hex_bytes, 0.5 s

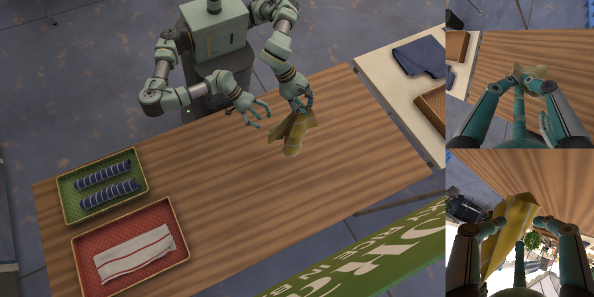R 171 971 525, 71 57 -41, 50 0 87, 53, tips 0 -35 147, 30 17 147, -30 17 146. L 288 771 457, 56 77 -31, -49 0 -87, 0, tips 0 9 148, 4 -5 149, -6 -5 148. Base. Camera 1203, 0 93 37, 100 -1 0

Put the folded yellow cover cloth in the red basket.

8008027F0800800800A0B800800800800800800800800800800800800800800800D66800800800800800800800800800800800800
